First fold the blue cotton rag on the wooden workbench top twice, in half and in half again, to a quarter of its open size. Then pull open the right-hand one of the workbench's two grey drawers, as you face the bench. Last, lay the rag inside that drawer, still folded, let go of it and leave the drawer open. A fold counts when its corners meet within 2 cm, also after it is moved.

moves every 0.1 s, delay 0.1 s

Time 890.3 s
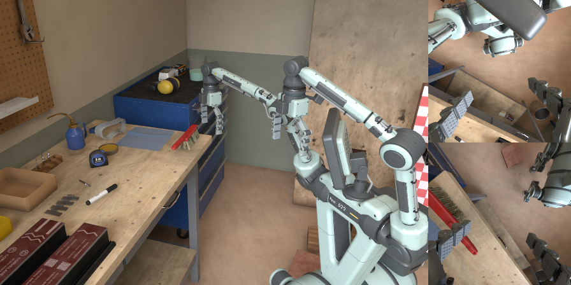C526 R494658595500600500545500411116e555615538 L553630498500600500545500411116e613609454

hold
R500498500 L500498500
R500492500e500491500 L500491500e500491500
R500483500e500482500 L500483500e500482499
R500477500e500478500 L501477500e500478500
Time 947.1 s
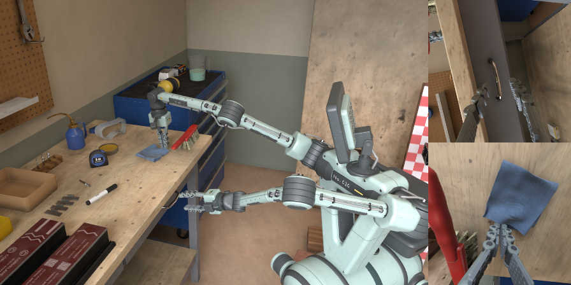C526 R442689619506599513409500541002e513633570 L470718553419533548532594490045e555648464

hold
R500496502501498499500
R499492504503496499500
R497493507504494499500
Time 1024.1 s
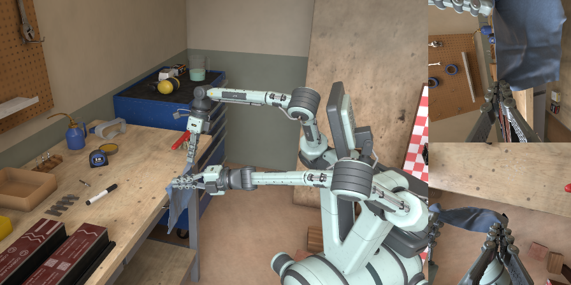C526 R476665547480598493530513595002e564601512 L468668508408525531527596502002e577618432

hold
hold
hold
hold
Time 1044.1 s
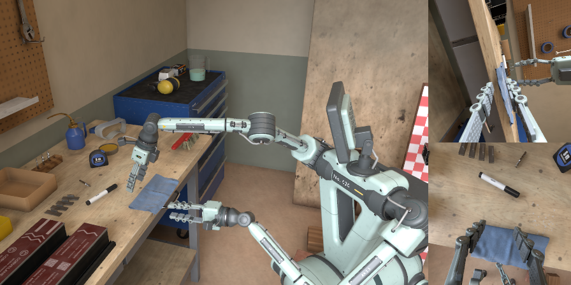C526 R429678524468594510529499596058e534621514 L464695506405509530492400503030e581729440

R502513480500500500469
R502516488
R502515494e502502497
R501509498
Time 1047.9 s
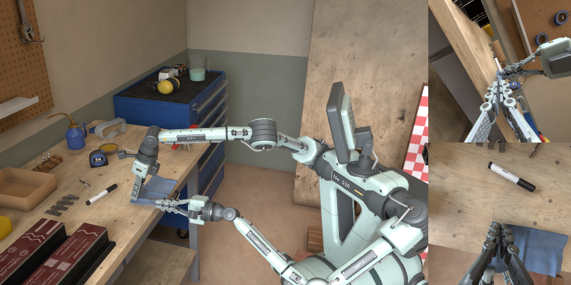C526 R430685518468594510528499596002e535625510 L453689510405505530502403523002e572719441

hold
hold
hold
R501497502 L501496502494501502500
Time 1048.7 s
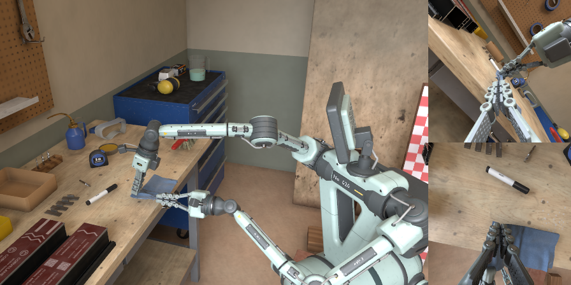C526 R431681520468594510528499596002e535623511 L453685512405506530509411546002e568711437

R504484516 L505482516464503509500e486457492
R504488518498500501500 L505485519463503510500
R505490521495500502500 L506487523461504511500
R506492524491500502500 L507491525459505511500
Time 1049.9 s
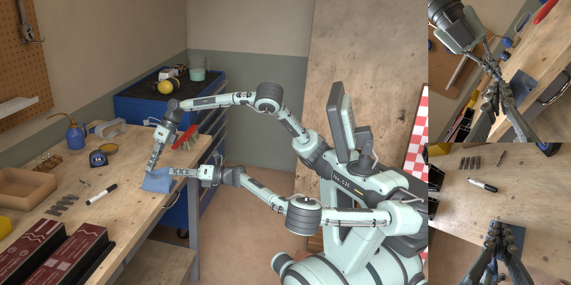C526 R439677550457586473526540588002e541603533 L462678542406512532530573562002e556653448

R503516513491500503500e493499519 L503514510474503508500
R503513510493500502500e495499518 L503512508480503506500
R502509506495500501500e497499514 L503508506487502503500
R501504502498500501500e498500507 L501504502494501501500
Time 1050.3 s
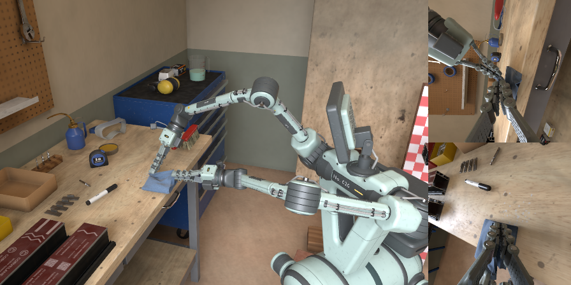C526 R441684556453580462524553581002e538602541 L463684547406513532522594527002e556646456

R500501501e499500501
L500500500500500500500
hold
R500501500 L501500500
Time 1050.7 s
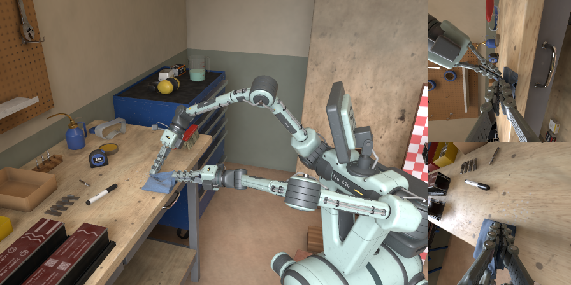C526 R441684556453579460524555580002e538602543 L463685548406514532522595522002e556644458

R501502501499501500500 L501501500497500501500
R501503502497501501500 L502503500493501502500
R502505503496502501500e498500504 L503506500490503503500
R503506503496502501500e497502500 L503507501488503503500
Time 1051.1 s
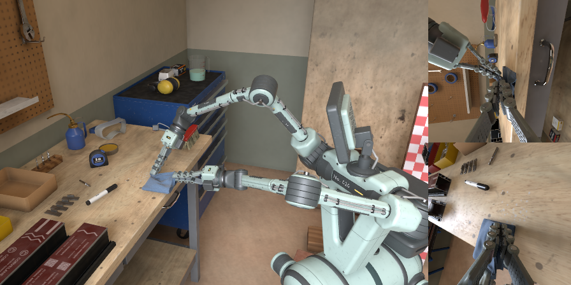C526 R441686557452577458524557578002e538602544 L464686547406514532520597515002e557643459

R502505502497502501500e497503498 L502506500489502503500
R501504503498501501518e497503498 L502504501492502502512
R500501501500500500500 L502502500495501501500
R500499500502500499500 L501500500
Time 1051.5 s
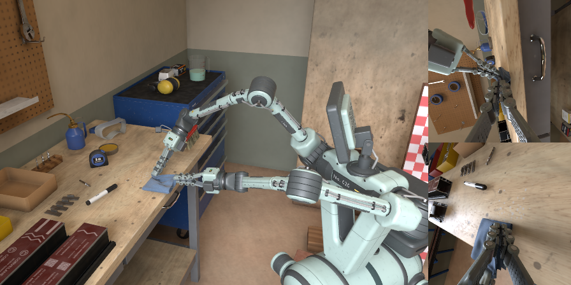C526 R442688558450575456525561575002e537603544 L464689548407515533516599500002e558641461

R500497500504500499500 L500498500500500500500
R500496500506500498500
R500496500508500498500 L500498500
R500497500508500497500 L501498500
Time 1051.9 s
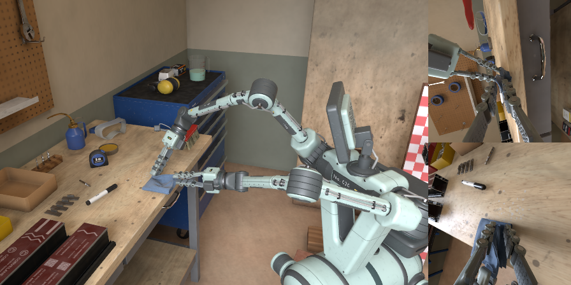C526 R442686558452579462527555579020e537603540 L465688548407515533516599500014e558640461

R500497501510500497500 L503499499
R501498503512500496500 L506500498
R501498505514500495500 L510501496499501499500
R501498507515500495500 L514502496
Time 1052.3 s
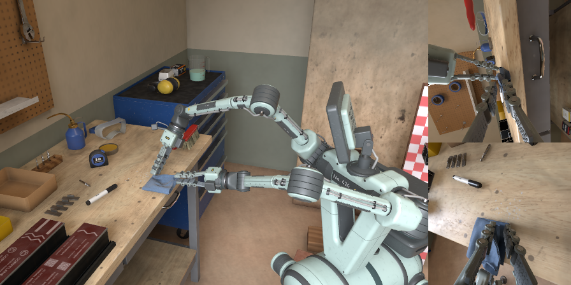C526 R442685559456587476529539587020e538606532 L467688547407516533516599500014e558639460

R502498507515500495500 L515502496499501500500
R502498507515500495500 L514502496499502500500
R501494507515500495500 L513504497498502499500
R501490506514500496500 L513505498498502498500
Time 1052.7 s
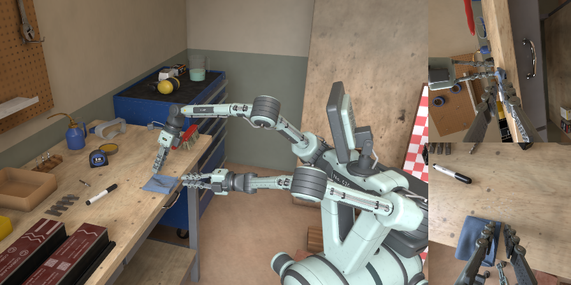C526 R443684562463593497531516594020e537611522 L473689545408517535517598497014e559636457

R501488505511500497500 L512505500498502498500
R501489503508500497500 L509505500498502498500
R501494502 L505503501
R500498501
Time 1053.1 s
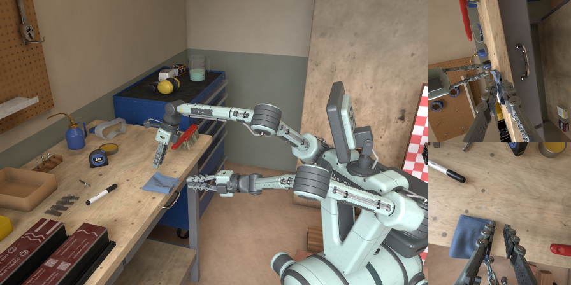C526 R443679564468594511531500595020e537616517 L478691545409521537520598494014e560634455

R500500501501500500500 L500500501
hold
R501500499500500500480
R504500497499500498500 L500500500
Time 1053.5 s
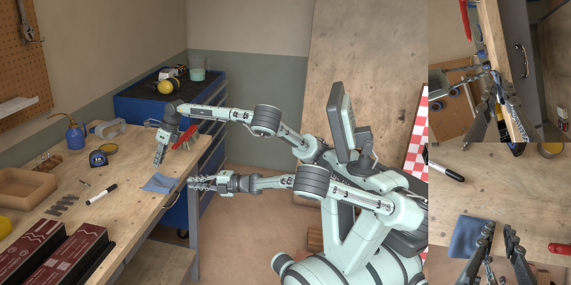C526 R444679564468594512531499595020e537616516 L478691545410521537520598494014e561634455

R508501493498500494500
R512501488497500491500
R516502486496499489500
R519503484495499487500
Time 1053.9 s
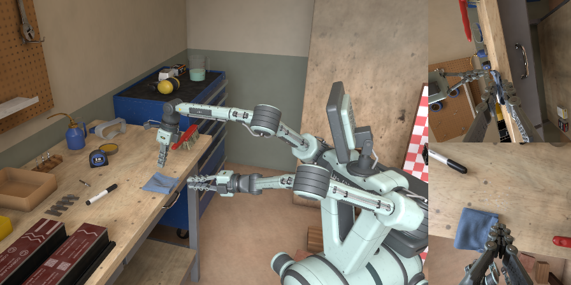C526 R448679561478597508531499595000e537616516 L478691545410521537520598494014e561634455

R519504485496499487500
R515508487497500491500
R512511488498500495500
R509512491e505500495
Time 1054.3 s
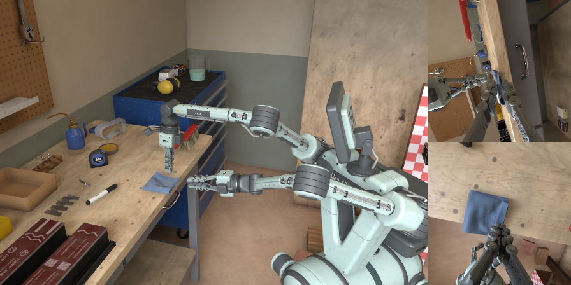C526 R455682554493600503530499595000e536617517 L478691545410521537520598494014e561634455

R507511494
R503506498 L500500500
R501502499
R500501500
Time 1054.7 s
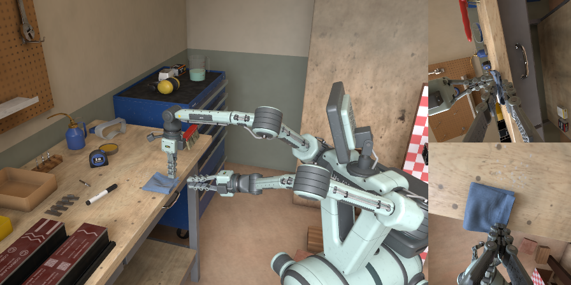C526 R458686552494600503530499595000e538617514 L478691545409521537520598494014e561634455

hold
hold
R500502500
R500504500
R500506500
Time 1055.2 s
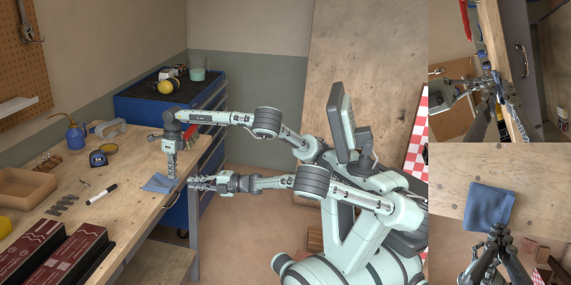C526 R458686552494600503530499595000e538617514 L478691545410521537520598494014e561634455

R500506500
R500506500
R500506500
R500505500
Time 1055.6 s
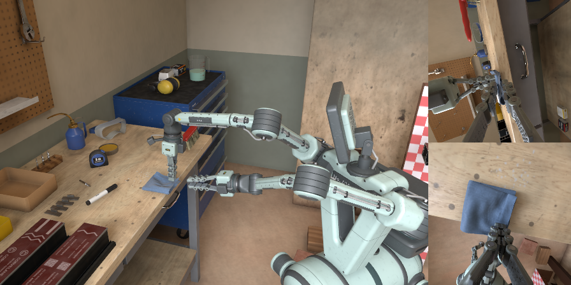C526 R458689552494600503530499595000e538618514 L478691545410521537520598494014e561634455

R500505500
R500505500
R500505500
R500506500
hold
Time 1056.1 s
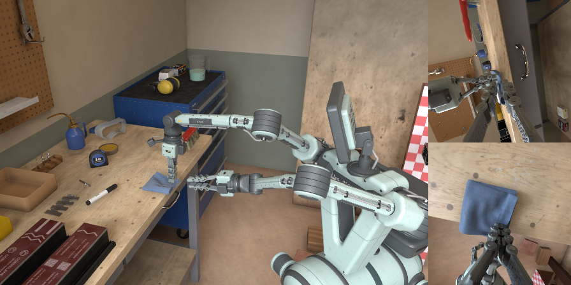C526 R458690552493600503530499595000e537618513 L478691545409521537520598494014e561634455

hold
R498499500
R495492501
R491484501500500502500
R489480501501500504500
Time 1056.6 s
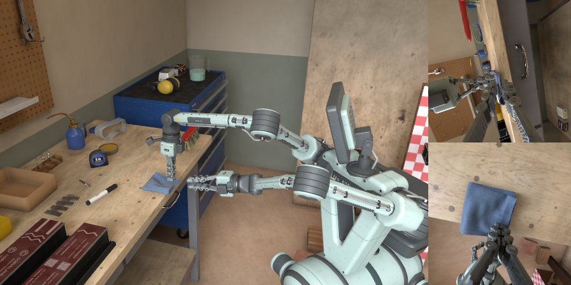C526 R456688552494600503530499595000e537618514 L478691545410521537520598494014e561634455

R489482500501500505500
R490487500501500504500
R494492501
R498497501500500501500
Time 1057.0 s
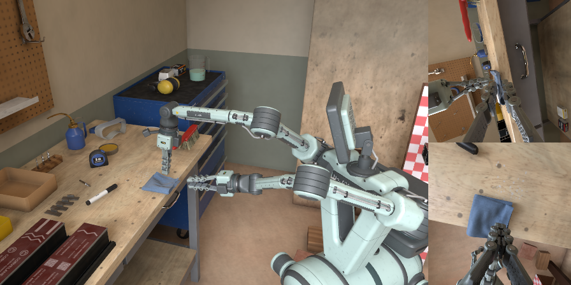C526 R452681552488599504530500595000e537617515 L478691545410521537520598494014e561634455

hold
hold
R506508499499500498500 L501510501499501499531
R512516499499500496500 L502520503499502498500
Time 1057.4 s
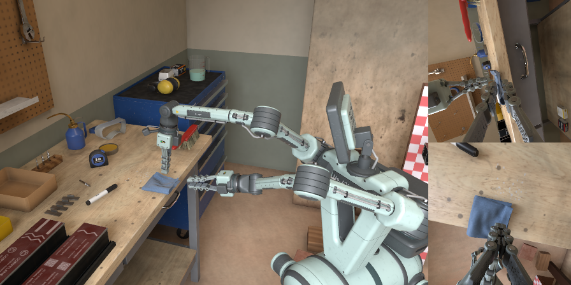C526 R452681553488599504530500595000e537617516 L478691545410521537520598494014e561634455

R512519499499500495500 L503527504498503497500
R510516499499500496500 L503530504498503497500
R506514500e499500500 L502530505498502497500
R502512500 L500530506498502497500
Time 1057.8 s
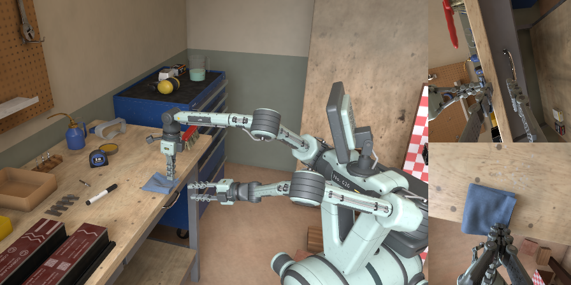C526 R457688552494600502530500595000e537618514 L479704547412526540524597490040e558639456

R501511500 L496526506499503496500
R501511500 L492521507500503496500
R500512500 L487516508501503496500
L484513509502504496500
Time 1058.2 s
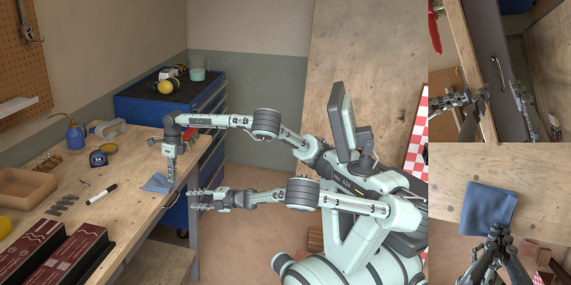C526 R457690552492600502530500595000e537618514 L477714550415530543528595488045e556646459

L481510508502503496500
L481509509502502497500
L481507509501502498500e497515507
L480506509e497518506
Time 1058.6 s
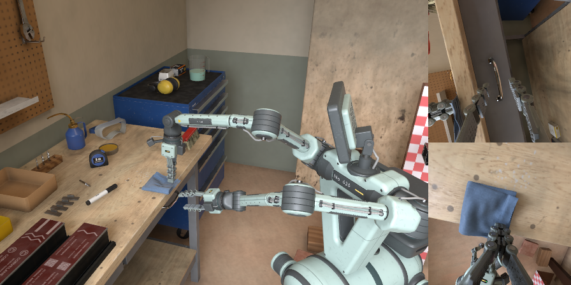C526 R457690552493600503530500595000e537618514 L469718554419533548532594490045e554652461

L480504509500500500500e497524503
L483505509e496531502
L485506508e498535498
R500511500e499503499 L487506506500500500460e499533499
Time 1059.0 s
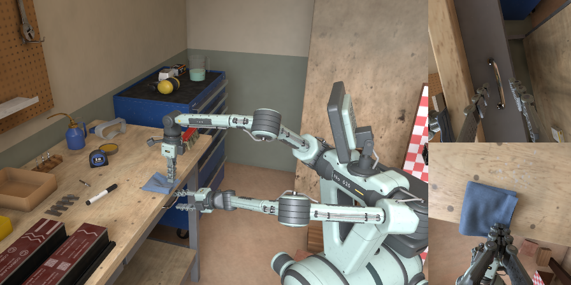C526 R457690552493600503530500595000e537618514 L461720558419533548532594489045e553663463

R500504500e499500502 L492504503500500500460e500520500
R498497501499500499530 L497502501500500500460
R493490501500500501500 L500501500500500500460
R486483501501500504500 L500499500500500500467
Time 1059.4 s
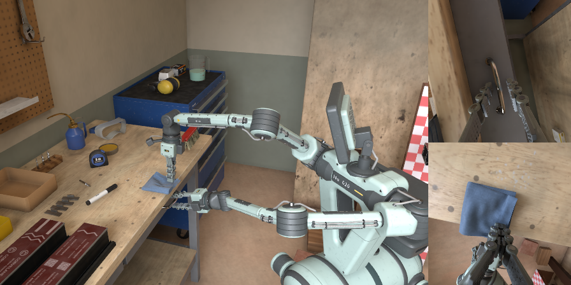C526 R456689552494600502530500595000e537618515 L458721559419534548533594489027e553671463

R477481502502500507500
R470484503503500509540
R468489502503500509540
R467493502503500509538
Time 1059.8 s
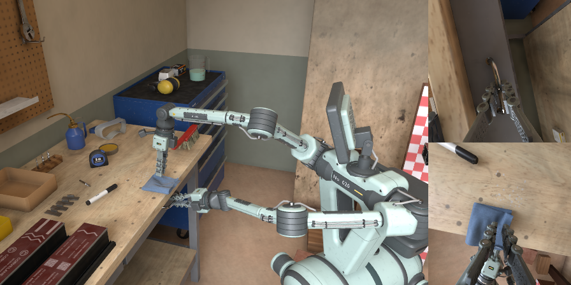C526 R445682553483598506530500595019e535619517 L458721559419534548533594489010e553671463

R469499501502500508500
R473505500501500506500
R479507499501500505500
R484507499501500504500
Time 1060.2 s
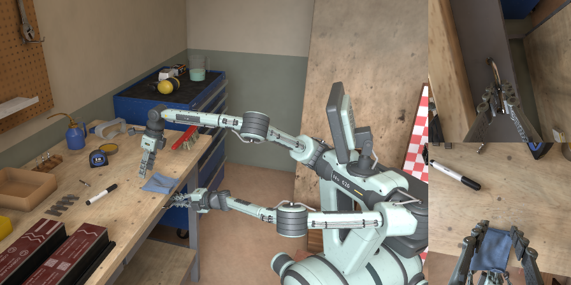C526 R432682553474596508530500595050e529623519 L458721559419534548532594489010e553671463

R491504499
hold
hold
hold
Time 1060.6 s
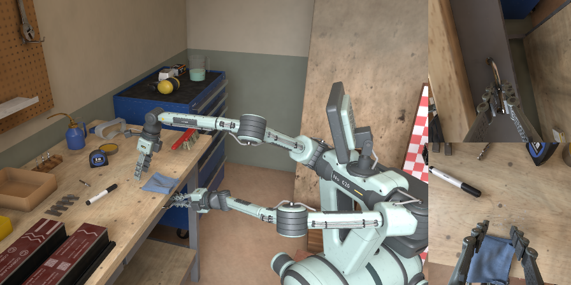C526 R429684553471595509530500595050e527625520 L458721559419534548532594489010e553671463

L507500498e500496495
L514500496e500492490
L522500493e501491484
L529500491e501492480
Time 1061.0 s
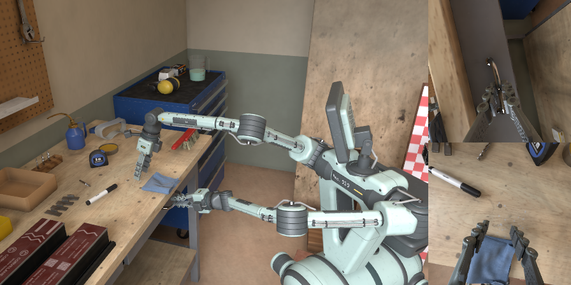C526 R429684553471595509530500595050e527625520 L461721558419533548532594489010e553670462

L537500488
L542500486
L546500485e504488475
L546500485e504484481
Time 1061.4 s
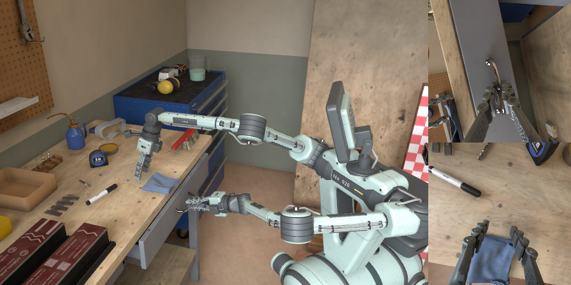C526 R429684553471595509530500595050e527625520 L478721553419533548532594489010e554667451

L546500485e505486480
L547500485e505493481
L548500485e505496482
L547500485
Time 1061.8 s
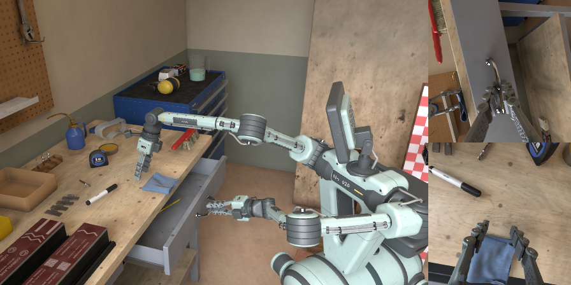C526 R429684553471595509530500595050e527625520 L498721546419533548532594489010e556662443

L547500485
L547500485
L547501485
L544501486
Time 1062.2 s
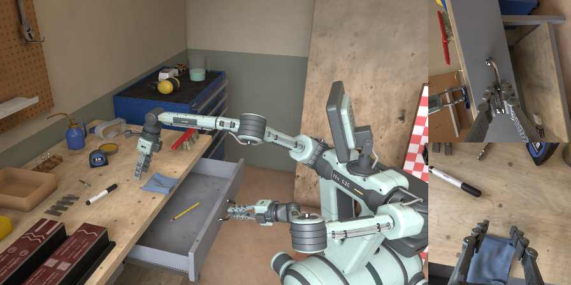C526 R429684553471595509530500595050e527624520 L518721539419533548532594489010e558661436

L535500489
L523500493
L512500497
hold
